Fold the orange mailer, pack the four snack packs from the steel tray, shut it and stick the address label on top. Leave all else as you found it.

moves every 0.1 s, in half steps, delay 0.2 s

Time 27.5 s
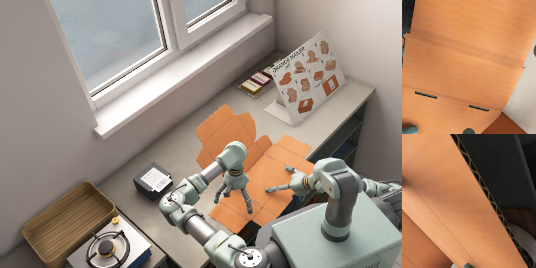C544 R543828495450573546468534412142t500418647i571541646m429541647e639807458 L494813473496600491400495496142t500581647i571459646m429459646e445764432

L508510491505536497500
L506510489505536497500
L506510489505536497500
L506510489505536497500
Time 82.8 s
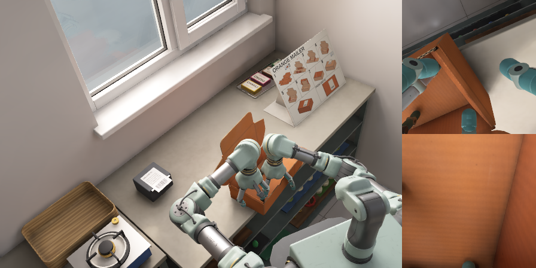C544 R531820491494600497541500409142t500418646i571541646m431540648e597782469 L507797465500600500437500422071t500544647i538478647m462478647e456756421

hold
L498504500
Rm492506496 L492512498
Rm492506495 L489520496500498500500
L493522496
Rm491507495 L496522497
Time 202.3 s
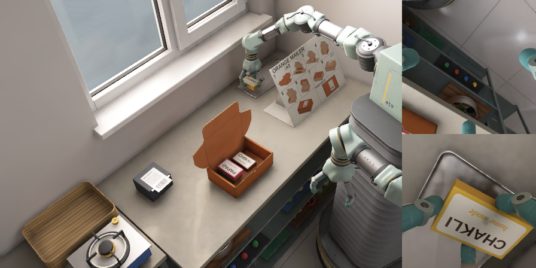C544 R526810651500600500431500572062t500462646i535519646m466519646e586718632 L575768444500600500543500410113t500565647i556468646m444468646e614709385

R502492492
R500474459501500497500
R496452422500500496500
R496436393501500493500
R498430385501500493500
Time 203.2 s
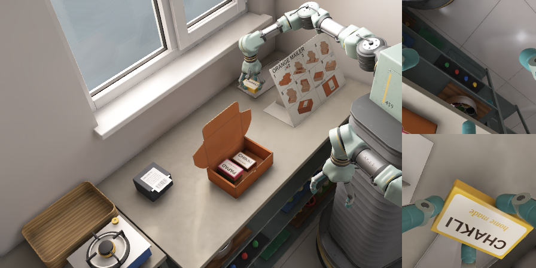C544 R525795625505600501431503572062t500463646i534519646m466519646e589715634 L575768444500600500543500410113t500565647i556468646m444468646e614709385

R521440381500500491500t500507498i486495496m515495496
R526442381
R530444381499500494500
R534450379499500494500
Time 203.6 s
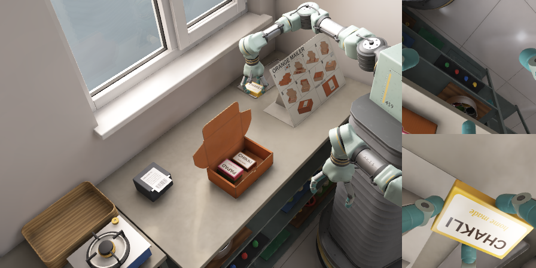C544 R528786607509600500431506572061t500463646i535520646m466519646e588715633 L575768444500600500543500410113t500565647i556468646m444468646e614709385

R536456378
R537462377e449500469 Le499502503
R536470375499500498500e443498463 Le499502503
R530478372e431498453
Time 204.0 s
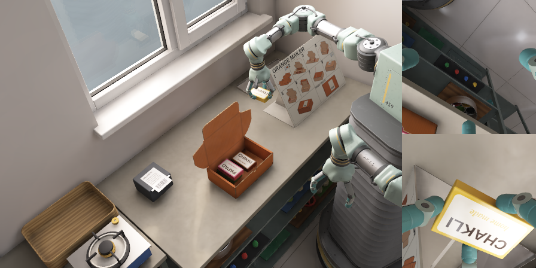C544 R533778586512599500431508572061t500463646i535520646m466520646e582716630 L575768444500600500543500410113t500565647i556468646m444468646e614709385

R520492370500500500500e423502442
R504504370499500503500e416504430
R484518374498500505500t500506499i485496496m515495496
R464528381499500507500
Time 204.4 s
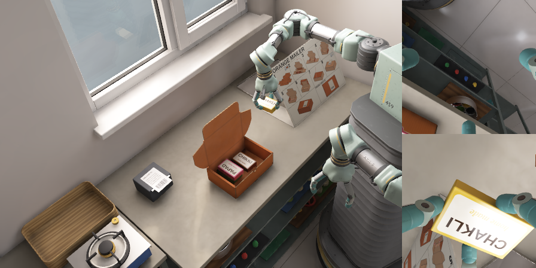C544 R537776561512599501431508572061t500463646i535520646m466520646e568715620 L575768444500600500543500410113t500565647i556468646m444468646e614709385

R445534391499500510500
R431538399499500510500
R419540410499498510500
R411542417499498510500
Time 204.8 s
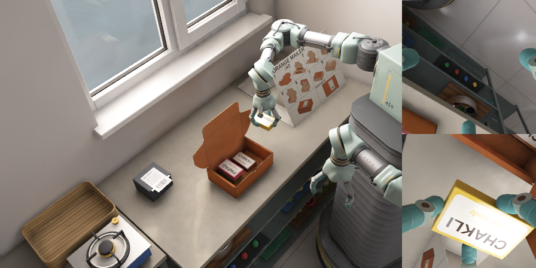C544 R529782541507600500430505572062t500463646i535520646m466520646e555718605 L575768444500600500543500410113t500565647i556468646m444468646e613708385

R405540422500500512500
R407542430500500512500
R434558454
R468578479
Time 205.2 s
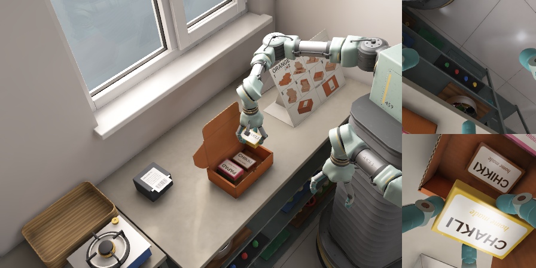C544 R514788529503600500430502571062t500463646i534520646m466520646e547722592 L575768444500600500543500410113t500565647i556468646m444468646e613708385

R495594498
R502594504
R502576504
R503552501t500504499i489497498m512496497
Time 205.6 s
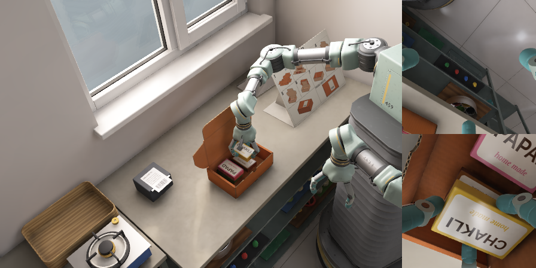C544 R508805524501600500430500571062t500463646i534520646m466520646e545732583 L575768444500600500543500410113t500565647i556468646m444468646e613708385

R504526498t500501500i496499500m504499500
R502510499t500499500i501500500m499500500
Rt500498500i502501500m498501500
R503500501t500497500i503502500m498502500
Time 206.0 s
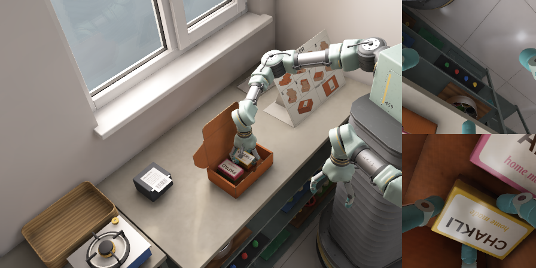C544 R508812524500600500430500571064t500462646i535520646m465520647e545736582 L575768444500600500543500410113t500565647i556468646m444468646e613708385

Rt500496500i503502500m497502500
Rt500493500i505503500m495503500
Ri503502500m496502500
hold
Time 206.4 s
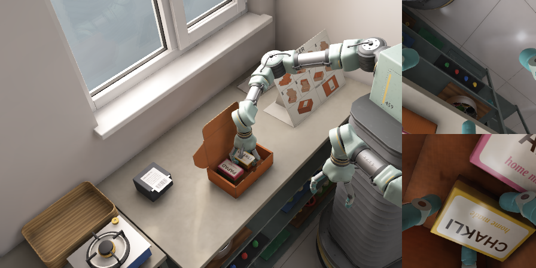C544 R508812524500600500430500571070t500459646i538522646m462522647e545736582 L575768444500600500543500410113t500565647i556468646m444468646e613708385

Rt500498500
R502492499
R502468499
R502436499t500501500i499499500m501499500
R503402501m501500500
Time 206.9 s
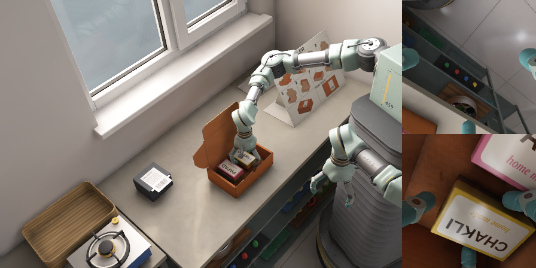C544 R508812524500600500430500571078t500453646i541523646m459523646e545735582 L575768444500600500543500410113t500565647i556468646m444468646e613708385

R504390500500498500500t500503500i497498500m503498500
R512414500501490502500t500503500i496498500m504498500
R521452500502480504500i497499500m503499500
R528484501505472504500t500502500i497499500m503499500
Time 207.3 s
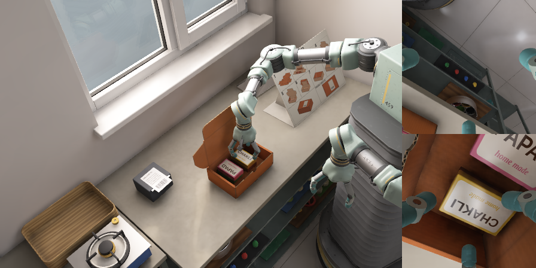C544 R508796524500600500429500571074t500455646i539522646m461522647e545726585 L575768444500600500543500410113t500565647i556468646m444468646e613708385

R530494502504468507500t500506500i493496499m507496499
R530494502504468507500t500504500i496497500m504497500
R530494502503468505500t500504500i496498500m504497500
R530492500505470504500t500504501i498498501m503498501
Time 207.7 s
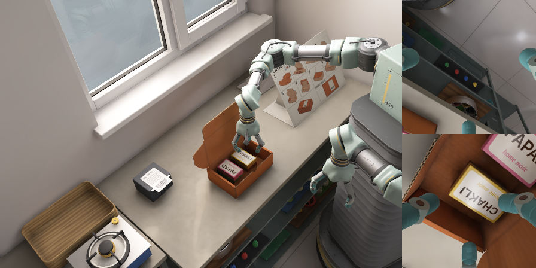C544 R512793525496600501419496558063t500460646i533520646m466520646e545726587 L575768444500600500543500410113t500565647i556468646m444468646e613708385

R529492502505470504500t500501500i499499500m502499500
R529492502504470507500t500505499i493496498m507496498
R529494502503470505500t500505500i496498500m505497500
R530494502503470505500
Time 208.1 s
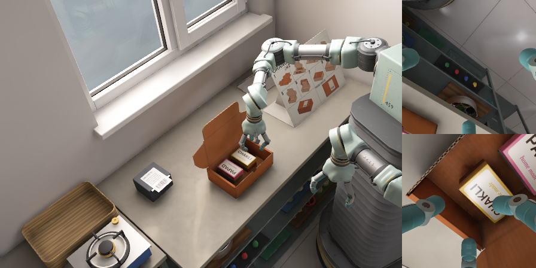C544 R516792525493600503411493544056t500463647i531518646m469518647e546726588 L575768444500600500543500410113t500565647i556468646m444468646e613708385

R528494501503468505500t500503501i498499501m503499501
R528492501504468507500t500504500i497498500m503498500
R529492502504468507500t500505500i496498500m504498500
R529492502504470507500t500505500i496498500m504498500
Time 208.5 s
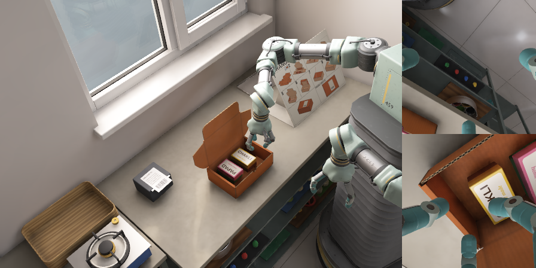C544 R520792525489599503404489526046t500468647i527516646m474515647e547726591 L575768444500600500543500410113t500565647i556468646m444468646e613708385

R529494502503472505500t500505500i496498500
R521496500502480504500t500502499i498499499m503498499
Rt500506498i493496497m507495497
Rt500502500i498499500m502499500
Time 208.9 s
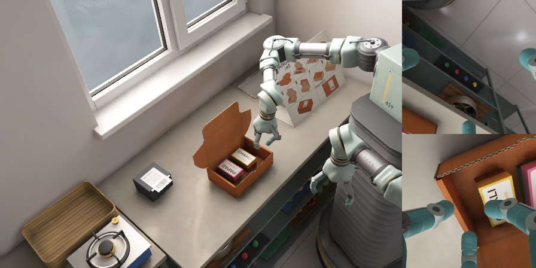C544 R525791526484599502401484506034t500475647i522513646m479512647e549726594 L575768444500600500543500410113t500565647i556468646m444468646e613708385

R502496499t500505499i495497499m505497498
Rt500498501i502501502m496502502
hold
R504486498e500500496 L504488498e500488500
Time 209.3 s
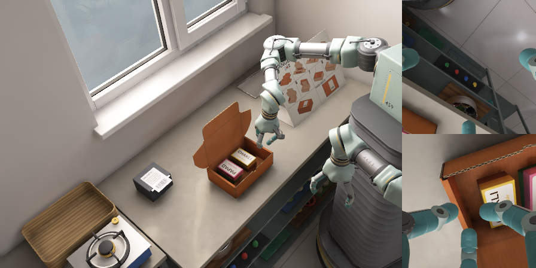C544 R526791526484599502401484503025t500479645i518510645m483510645e549726594 L575768444500600500543500410113t500565647i556468646m444468646e613708385

R504472498e500484496 L502472499e500472500
R504452498e500462496 L502452499e498454501
R503438501e498444496 L503438501e498444501
R503430501e498438496 L504432500e498438501
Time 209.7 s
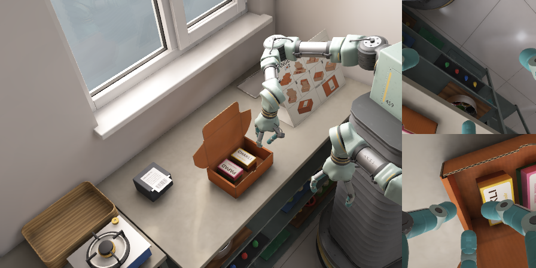C544 R526788526484599502401484503031t500477646i520512647m479512647e549725594 L575766444500600500543500410113t500565647i556468646m444468646e614706385

R503430501e498438496 L504430500e500438500
R504438498e497444495 L504438498e500444500
R502452499e497452495 L502452499e498456501
R502472499e499470494 L502472499e498476501
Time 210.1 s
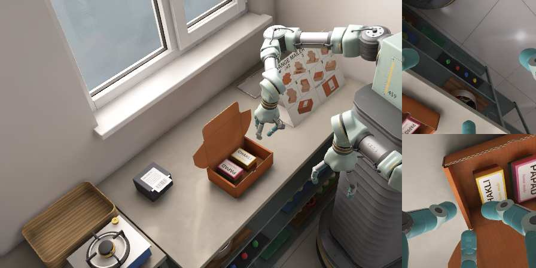C544 R526777526484599502401484503031t500477646i520512647m479512647e549715594 L575754444500600500543500410113t500565647i556468646m444468646e614695385

hold
hold
hold
L504498500
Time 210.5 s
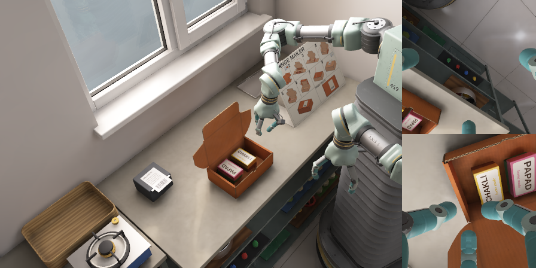C544 R526772526484599502401484503031t500477646i520512647m479512647e549708594 L575749444500600500543500410113t500565647i556468646m444468646e613689385

hold
hold
B501502496
B504506488
R504496498 B509512478
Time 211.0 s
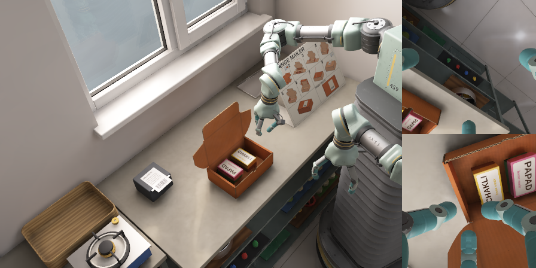C544 R526772526484599502401484503031t500477646i520512647m479512647e549708594 L575750444500600500543500410113t500565647i556468646m444468646e613689385

B514518467
B518524457
B521528448
B524532440
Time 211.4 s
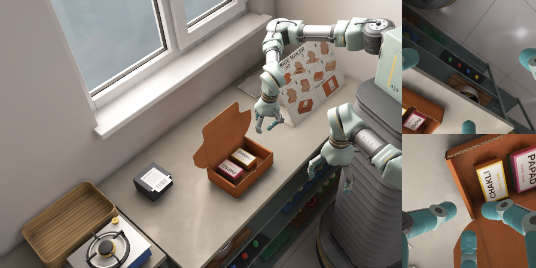C544 R526772529484599503402484509031t500477646i520512647m479512647e552708594 L571749445500600500538500407113t500565647i556468646m444468646e606689382

B527536433
B530539426
B533541421
B535543417
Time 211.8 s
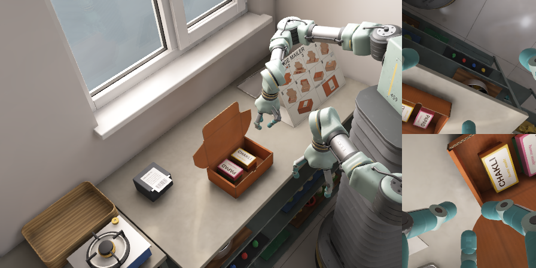C544 R528772535485599506404484525031t500477646i520512647m479512647e564708595 L558750444500600500522500402113t500565647i556468646m444468646e583689378

B536544415
B537545414
B537545414
B536544415
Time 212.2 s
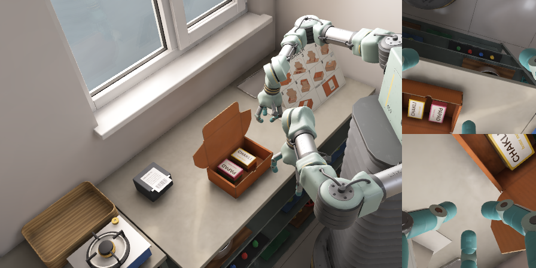C544 R532772544487599509414484549031t500477646i520512647m479512647e586708593 L538750449500600500496500400113t500565647i556468646m444468646e540689380

B534543418
B532541422
B530538427
B528534433
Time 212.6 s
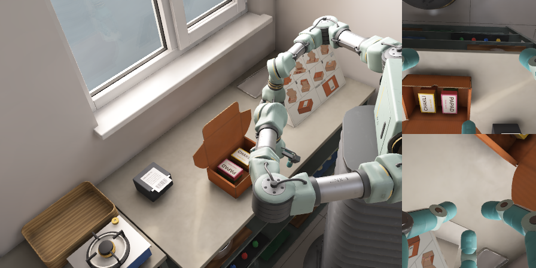C544 R538772551489599512428484567031t500477646i520512647m479512647e601708586 L521750457500600500473500404113t500565647i556468646m444468646e507689389

B524531441
B520527449
B516522459
B513517468
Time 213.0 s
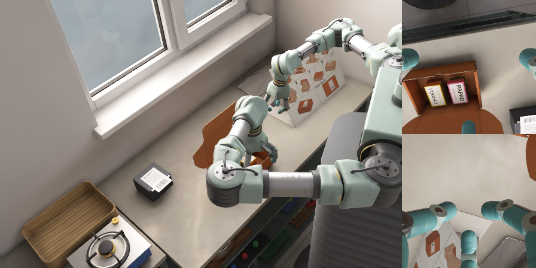C544 R543772556492599514440484578031t500477646i520512647m479512647e610708581 L511750466500600500457500410113t500565647i556468646m444468646e490689399

B509512479
B504506489
hold
hold
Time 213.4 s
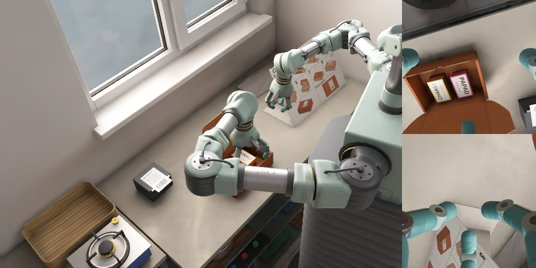C544 R546772558493599515448484584031t500477646i520512647m479512647e616708577 L505750471500600500448500415113t500565647i556468646m444468646e477689407

hold
hold
hold
hold
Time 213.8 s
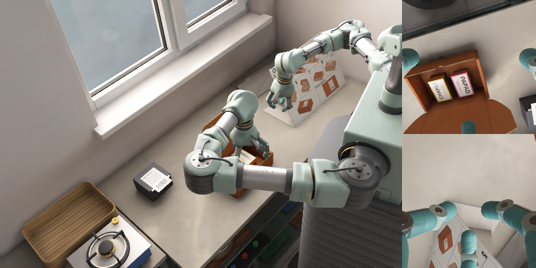C544 R547772558493599514448484584031t500477646i520512647m479512647e616708577 L506749472500600500448500415113t500565647i556468646m444468646e477689407

hold
hold
hold
E504501
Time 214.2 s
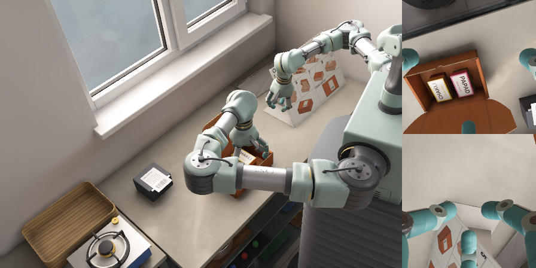C544 R547772558493599514448484584031t500477646i520512647m479512647e616708577 L506750472500600500448500415113t500565647i556468646m444468646e477689407

E523503
E553508
E589513
E617518
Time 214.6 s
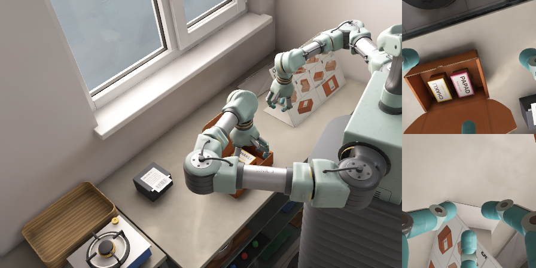C544 R547772558493599514448484584031t500477646i520512647m479512647e616708577 L506749472500600500448500415113t500565647i556468646m444468646e477689407

E631520
E628519
E608516
E574511
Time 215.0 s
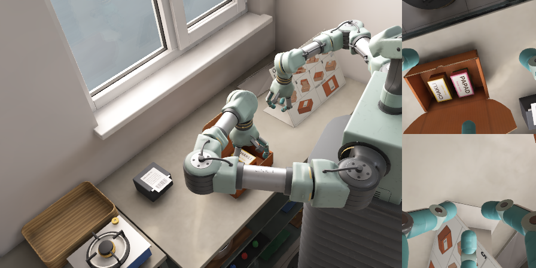C544 R547772558493599514448484584031t500477646i520512647m479512647e616708577 L506750472500600500448500415113t500565647i556468646m444468646e477689407

hold
hold
hold
hold
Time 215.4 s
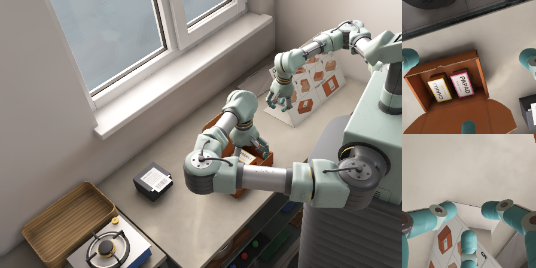C544 R547772558493599514448484584031t500477646i520512647m479512647e616708577 L506750472500600500448500415113t500565647i556468646m444468646e477689407

hold
hold
R493496498503484500500 L488502507504506502500t500497500i498501500m502502500
R484494500507468499500 L474506518507512502500t500494500i493504501m507504501
R477492500510456500500 L461508525508516504500t500482500i478513500m522513500
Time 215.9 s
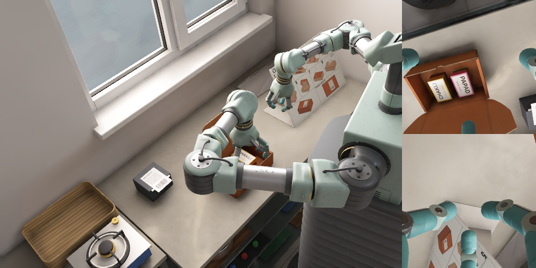C544 R547772558493599514448484584031t500477646i520512647m479512647e616708577 L506750472500600500448500415113t500565647i556468646m444468646e477689407

R474492500511454501500 L457508526508518504500t500497500i496502500m505503500
R476490499511454501500 L459506525509518505500t500502500i501499500
R477490500511454501500 L459506525511518504500t500504500i504498500m496498500
R480488500510454500500 L457504523511518504500t500499500
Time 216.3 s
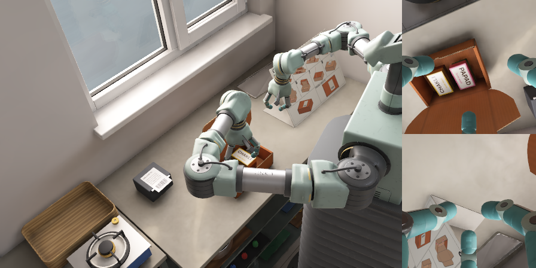C544 R543771559489598517429480568031t500477646i520512647m479512647e614709576 L499751477499600505440503420088t500555647i544475647m457475647e477693407

R480486503510454500500 L455504523510518503500t500495500i497502500m503502500
R480484503508454501500 L453504521509516505500t500495500
R478484502508454501500 L453504521511516504500t500495500i496502500m504502500
R478484502511454501500 L453504521511516504500i496502500m504502500
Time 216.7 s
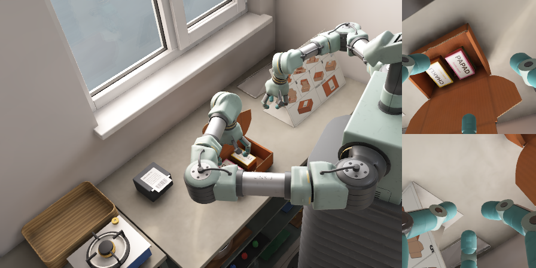C544 R539770560484597520413476544031t500477646i520512647m479512647e613710576 L491752482498599511431506428090t500554647i545474647m455474647e477698407

R478484502511454501500 L453504521510518503500t500496500i496502500m504502500e504540505
R481484502511454501500 L454504519509518505500t500495500i496502500m504502500
R481484502510454500500 L454506519509518505500i496502500m504503500
R481484502510454500500 L455506520511518504500t500495500i496503500m504503500
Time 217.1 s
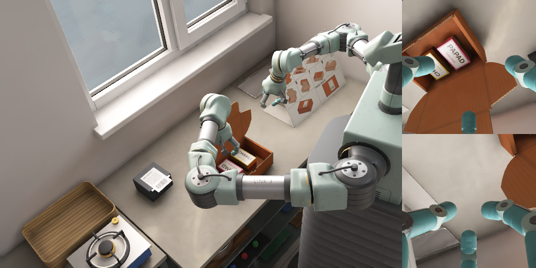C544 R534767560477595520405474516031t500477646i520512647m479512647e613710576 L483754486497599517424509435080t500549647i541476647m459476647e477703406

R480484500510454500500 L455506520511518504500t500495500i495503500m504503500
R480486500510454503500 L458506521511518504500t500495500i495503500m505502500
R478486502510454503500 L459508519511516504500t500495500i495503500m505502500
R480488500510454503500 L460508521510516503500t500494500i495502500m505502500
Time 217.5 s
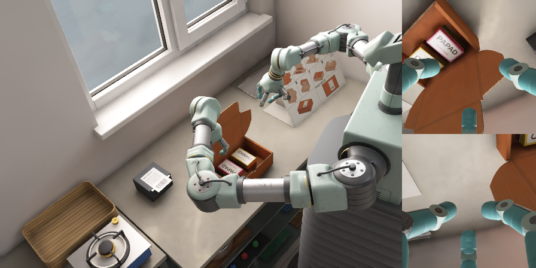C544 R531765561472594518404474488031t500477646i520512647m479512647e613711576 L474755490497597523417510445068t500543647i536479647m464480647e478709407

R480486500510454500500 L462510520511516504500t500494500i494503500m505503500
R479488499510454500500 L463510521511518504500t500494500m504503500
R479490499510454500500 L466512522511518504500t500490497i488507496m511507496
R478492497511454501500 L469514522511518504500t500480493i475515488m525514489
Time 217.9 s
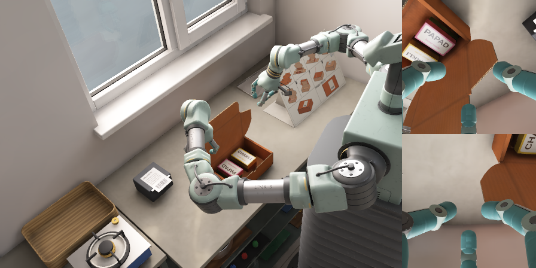C544 R526763562466593514413475457031t500477646i520512647m479512647e613712576 L466757495498595530411512455053t500535647i529483647m470483647e479714409

R479492496510454503500 L472516522511518504500t500496500i497502500m503502500
R479494496511452501500 L476520524511518504500t500502502i502499502m498499502
R479496496510454503500 L477520526511518504500t500496500i496502500m504502500
R479498496511454501500 L480522526511518504500t500500501i502499502m498499502
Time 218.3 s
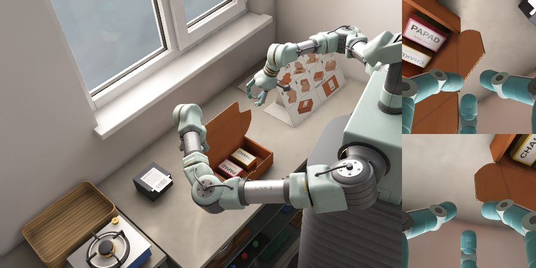C544 R522762561462592510429478433031t500477646i520512647m479512647e612713575 L461760500500593536407513467030t500525645i518489644m481489644e481718411

R478500495511454501500 L483522524511516504500t500494498i494504498m506504498
R477504493510454500500 L492516516t500484493i482511489m519511489
R475506491508454501500 L497506505504506502500t500502502i505497502m496498502
R477508490510454503500 Lm490494505
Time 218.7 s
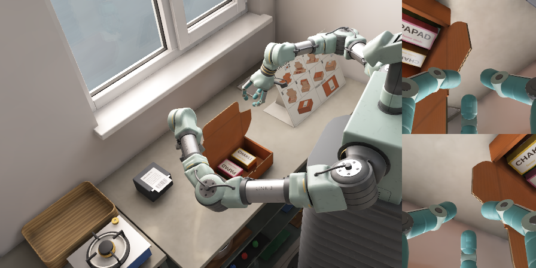C544 R518763561460591505448482417031t500477646i520512647m479512647e611714575 L458764504502591541404512476020t500520644i514492644m485492643e482721414

R478508492510456503500
R485506491508468501500
Lt500501500i502499501
R499498496
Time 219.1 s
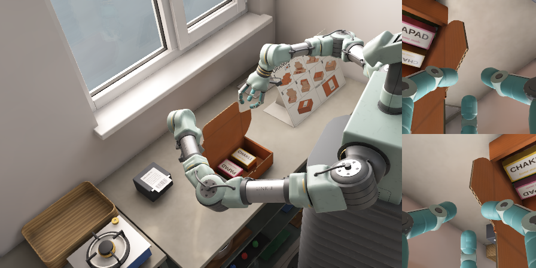C544 R514764560458591499472486405031t500477646i520512647m479512647e608716574 L458765505502591542403512478030t500524647i520489646m480489646e483722415

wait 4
R502498499
hold
R503498498
R503496498
hold
hold
